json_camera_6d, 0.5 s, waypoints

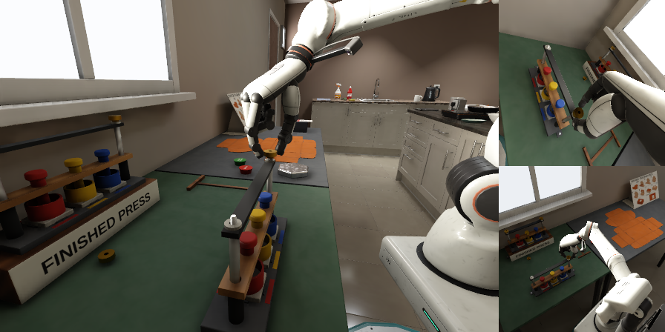R 46 -39 541, 0 94 33, -90 14 -41, 17, tips 20 41 176, 23 94 177, 9 63 93, -14 59 83, -31 58 75. Base. Camera 337, 0 -95 -33
{"arm": {"position": [0.046, -0.039, 0.541], "rotation": [0.436, 0.295, -0.850, -0.900, 0.141, -0.413], "gripper": 0.017, "thumb": [0.020, 0.041, 0.176], "index": [0.023, 0.094, 0.177], "middle": [0.009, 0.063, 0.093], "ring": [-0.014, 0.059, 0.083], "little": [-0.031, 0.058, 0.075]}, "base": [0.000, 0.000, 0.000]}

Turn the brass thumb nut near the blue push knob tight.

{"arm": {"position": [0.046, -0.039, 0.542], "rotation": [0.436, 0.295, -0.850, -0.900, 0.140, -0.413], "gripper": 0.000, "thumb": [0.005, 0.055, 0.176], "index": [0.040, 0.080, 0.176], "middle": [0.009, 0.063, 0.097], "ring": [-0.014, 0.059, 0.086], "little": [-0.030, 0.058, 0.078]}, "base": [0.000, 0.000, 0.000]}
